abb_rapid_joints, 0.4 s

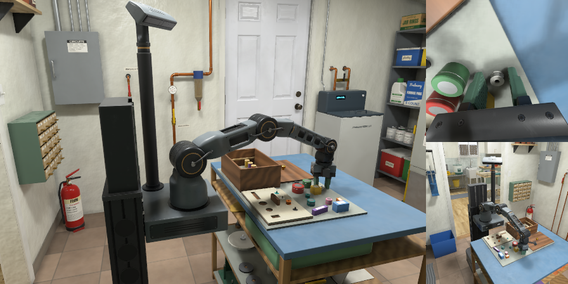R joints -6 67 47 0 66 116, 678 69 28, -1 -1 -100, 94 -34 0, 36. Torso joints 470. Base. Camera -107 -965 561, 25 93 -26, 96 -26 -1
MoveAbsJ [-6.4,67.1,47.5,-0.3,65.8,116.3], vmax, fine, tool0;
g_MoveTo 36.4;
Set_torso [469.8];
Set_base [0.0,0.0,0.0];

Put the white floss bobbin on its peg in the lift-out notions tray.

MoveAbsJ [-6.5,67.6,47.1,-0.3,65.6,116.3], vmax, fine, tool0;
g_MoveTo 0.4;
